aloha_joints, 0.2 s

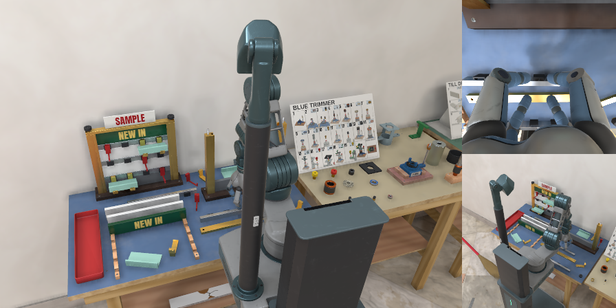R joints 7 -15 21 146 0 12 140, 448 8 62, 0 0 -100, -68 -74 0, 51, tips 0 -35 158, 35 0 158, 0 36 158, -35 0 158. Torso joints 594. Base. Camera -700 415 1096, 80 -24 -55, -28 -96 2
[0.126, -0.256, 0.375, 2.556, 0.002, 0.210, 2.442, 0.32, 0.000, -0.035, 0.158, 0.035, 0.000, 0.158, 0.000, 0.036, 0.158, -0.035, 0.000, 0.158, 0.594, 0.000, 0.000, 0.000]

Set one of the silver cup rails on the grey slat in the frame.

[0.124, -0.253, 0.432, 2.544, 0.002, 0.165, 2.441, 0.32, 0.000, -0.035, 0.158, 0.035, 0.000, 0.158, 0.000, 0.035, 0.158, -0.035, 0.000, 0.158, 0.594, 0.000, 0.000, 0.000]
